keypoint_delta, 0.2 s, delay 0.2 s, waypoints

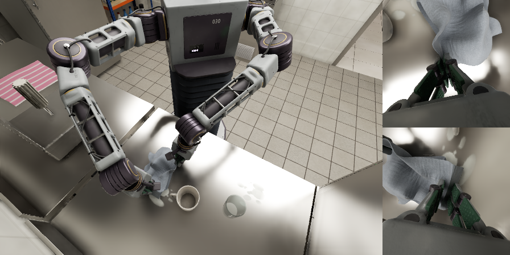R -158 668 186, 10 98 17, -48 19 -85, 19. L -35 664 294, -17 99 -1, -85 -14 50, 2. Camera 705, 1 82 57, 100 -2 0

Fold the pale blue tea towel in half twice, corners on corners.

R495491498512503516468503438 L499500501504501497496499502
